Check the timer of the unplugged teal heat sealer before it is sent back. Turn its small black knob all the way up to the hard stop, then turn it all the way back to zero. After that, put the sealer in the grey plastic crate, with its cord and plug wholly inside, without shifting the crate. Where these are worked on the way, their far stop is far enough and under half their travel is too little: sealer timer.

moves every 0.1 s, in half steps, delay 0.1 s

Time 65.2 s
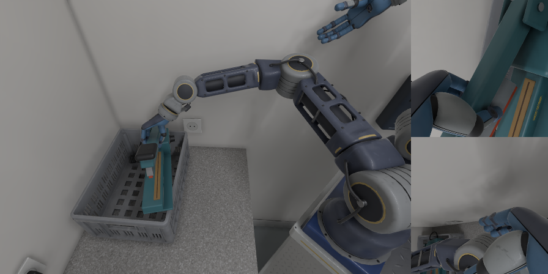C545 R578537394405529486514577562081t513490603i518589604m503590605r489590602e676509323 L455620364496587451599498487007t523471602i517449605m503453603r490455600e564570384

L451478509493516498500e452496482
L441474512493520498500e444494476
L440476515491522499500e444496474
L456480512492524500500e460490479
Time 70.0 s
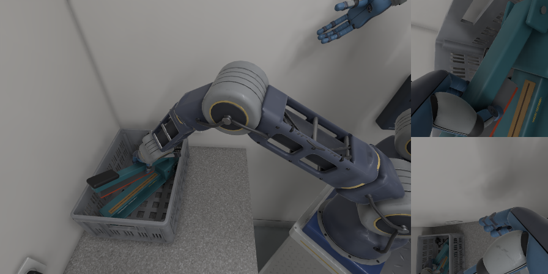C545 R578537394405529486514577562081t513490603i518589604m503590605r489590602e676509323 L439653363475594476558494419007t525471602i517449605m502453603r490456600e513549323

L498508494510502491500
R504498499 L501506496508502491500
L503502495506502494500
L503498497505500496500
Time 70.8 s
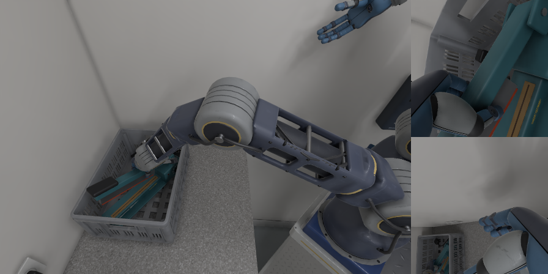C545 R579537394405529486514577562081t513490603i518589604m503590605r489590602e676508323 L438658362481597483557496418007t525471602i517449604m503454602r490456600e509553320

L505516494501500502500t498486495i500509497m501503499r500501500
L505512494504500505500t500501500i500499500m500499500r500499500
L505506496t500503500i500497500m500497500r500497500
L505506496502500499500t499504500i500495500m499495500r500494500
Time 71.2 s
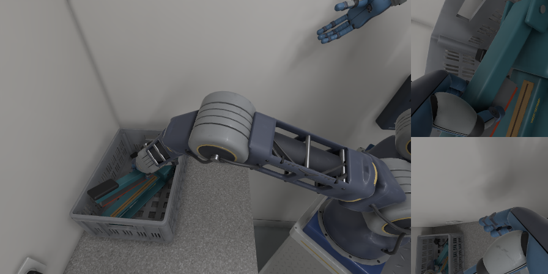C545 R578537394405529486514577562081t513490603i518589604m503590605r489590602e676508323 L438659362478596484557499418011t526474602i517448605m503453603r490456600e507556313

Lt493516501i500483501m499481502r500484502
Lt489525501i501480501m500476503r500473502
Lt489520501m500482502
Lt493509501i501492500m501489501r499486500
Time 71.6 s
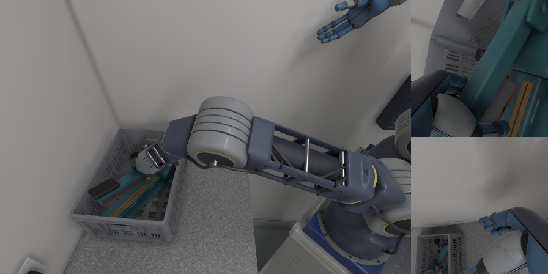C545 R578537394405529486514577562081t513490603i518589604m503590605r489590602e676508323 L438660362478596484557500418049t518493604i517430606m502432605r490435602e506557311

Lt497500501m501496500r499494500
L504496499t499498500
L506482500m501499500
L509466503
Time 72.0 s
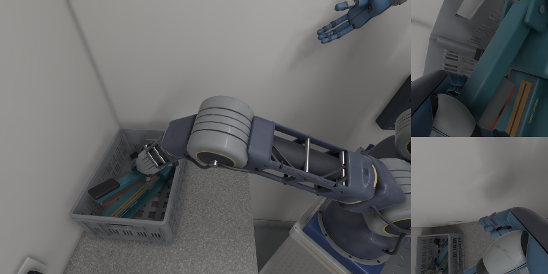C545 R578537394405529486514577562081t513490603i518589604m503590605r489590602e676509323 L438659362478596484557500418058t513496605i518426606m503426605r489425602e507555311

L514450506
L517438507
L524424509
L532416509
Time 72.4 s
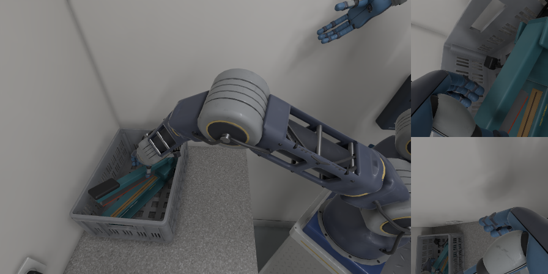C545 R578537394405529486514577562081t513490603i518589604m503590605r489590602e676509323 L441648363478596484557500418058t513496604i518426606m503426606r489425602e511547315

L544416505e558426526
L551420503e561428514
L555426502
L553432502
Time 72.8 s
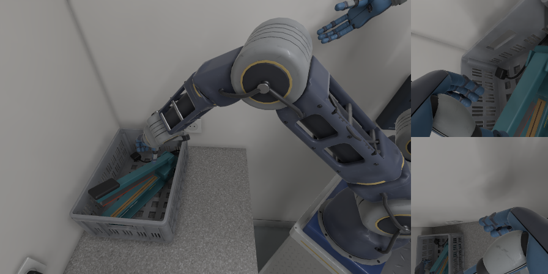C545 R579537394405529486514577562081t513490603i518589604m503590605r489590602e676508323 L452628365478596485557500418058t513496604i518426606m503426606r489425602e527527320

L546444500
L537456499
L522474497
hold
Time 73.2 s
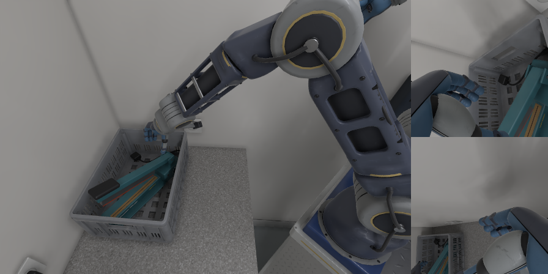C545 R579537394405529486514577562081t513490603i518589604m503590605r489590602e676508323 L459619365478596485557500418058t513496604i518426606m503426606r489425602e536520322

hold
hold
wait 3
L500498500
hold
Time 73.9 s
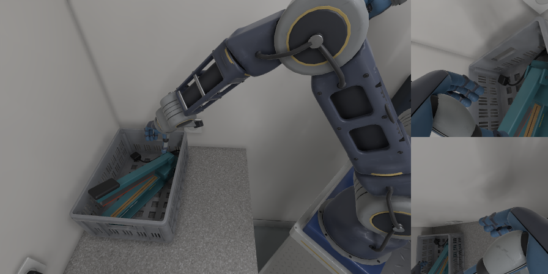C545 R579537394405529486514577562081t513490603i518589604m503590605r489590602e676508323 L459619365478596484557499418058t513496604i518426606m503426606r489425602e537519323

hold
hold
hold
hold
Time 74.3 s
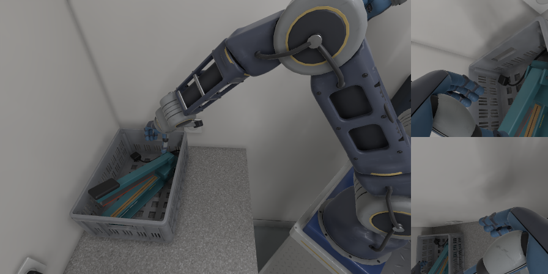C545 R579537394405529486514577562081t513490603i518589604m503590605r489590602e676508323 L459619366478596484557499418058t513496604i518426606m503426606r489425602e537520323

hold
hold
hold
hold
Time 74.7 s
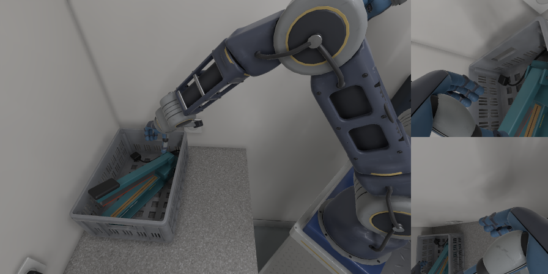C545 R579537394405529486514577562081t513490603i518589604m503590605r489590602e676508323 L459619366478596484557499418058t513496604i518426606m503426606r489425602e537520323

done
